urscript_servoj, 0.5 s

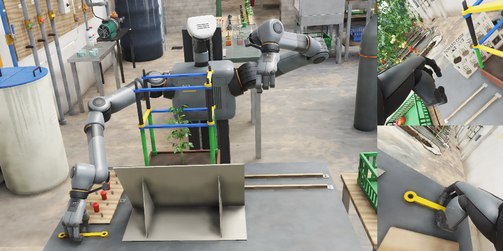R joints 66 61 -85 67 68 -36 47, 740 -403 -2, 0 1 -100, 98 -19 0, 2, tips 17 31 107, 25 56 108, 6 44 74, -13 41 65. L joints 126 111 -83 134 108 -80 42, 439 248 400, 0 1 -100, -98 18 0, 14, tips 17 -25 107, 26 -68 109, 6 -43 75, -13 -40 67. Torso joints 457. Base. Camera 1858 151 910, -91 -12 -40, -9 99 -8
servoj([1.1593, 1.0685, -1.4918, 1.1606, 1.1847, -0.6355, 0.8242]) # right
rq_move(249) # right
set_thumb([0.017, 0.031, 0.107]) # right
set_index([0.025, 0.056, 0.108]) # right
set_middle([0.006, 0.044, 0.074]) # right
set_ring([-0.013, 0.041, 0.065]) # right
servoj([2.1969, 1.9332, -1.4422, 2.3370, 1.8855, -1.4007, 0.7289]) # left
rq_move(218) # left
set_thumb([0.017, -0.025, 0.107]) # left
set_index([0.026, -0.068, 0.109]) # left
set_middle([0.006, -0.043, 0.075]) # left
set_ring([-0.013, -0.040, 0.067]) # left
set_torso([0.457])
set_base([0.000, 0.000, 0.0000])

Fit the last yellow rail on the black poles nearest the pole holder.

servoj([1.1778, 1.0913, -1.4776, 1.1873, 1.1985, -0.6675, 0.8106]) # right
rq_move(255) # right
set_thumb([0.019, 0.045, 0.101]) # right
set_index([0.024, 0.043, 0.101]) # right
set_middle([0.006, 0.044, 0.068]) # right
set_ring([-0.013, 0.041, 0.060]) # right
servoj([2.1966, 1.9318, -1.4426, 2.3360, 1.8851, -1.4006, 0.7291]) # left
rq_move(217) # left
set_middle([0.006, -0.043, 0.074]) # left
set_base([0.000, 0.000, -0.0004])
